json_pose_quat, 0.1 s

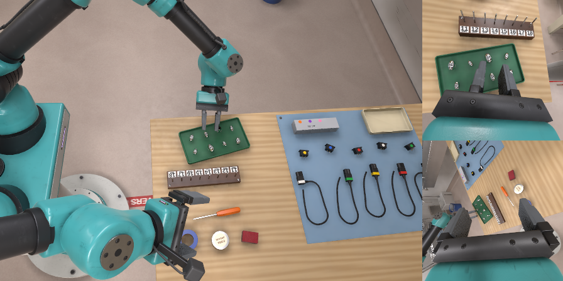R 554 -254 304, 70 21 -69, -25 -82 -51, 94. L 633 83 71, -7 -77 -63, -99 10 -1, 27. Camera 530 -365 891, 11 43 -89, 99 -7 9
{"right": {"position": [0.554, -0.254, 0.304], "rotation": [0.202, -0.892, 0.219, -0.340], "gripper": 0.094}, "left": {"position": [0.633, 0.083, 0.071], "rotation": [0.316, 0.604, -0.672, 0.290], "gripper": 0.027}}

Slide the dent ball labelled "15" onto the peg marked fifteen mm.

{"left": {"position": [0.602, 0.073, 0.069], "rotation": [0.337, 0.560, -0.709, 0.266]}}
